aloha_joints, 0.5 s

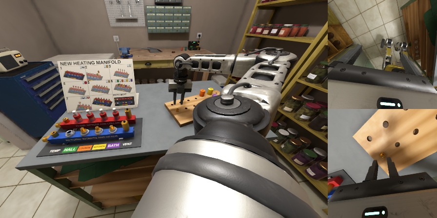R joints 75 112 -81 107 -86 84 57, 243 -548 86, 0 0 -100, -88 -47 0, 26. L joints -7 128 38 115 136 -95 43, 305 264 318, 0 0 -100, 0 -100 0, 110. Torso joints 382. Base. Head -62 38. Camera 81 -76 427, 37 -69 -62, -88 -47 0
[-0.114, 2.233, 0.665, 2.014, 2.380, -1.664, 0.753, 1.00, 1.315, 1.958, -1.409, 1.871, -1.498, 1.472, 0.999, 0.24, 0.382, 0.000, 0.000, 0.000, -1.081, 0.669]

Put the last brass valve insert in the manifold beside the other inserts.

[-0.114, 2.233, 0.665, 2.014, 2.380, -1.664, 0.753, 1.00, 1.282, 1.947, -1.483, 1.870, -1.523, 1.366, 1.006, 0.24, 0.382, 0.000, 0.000, 0.000, -1.081, 0.669]
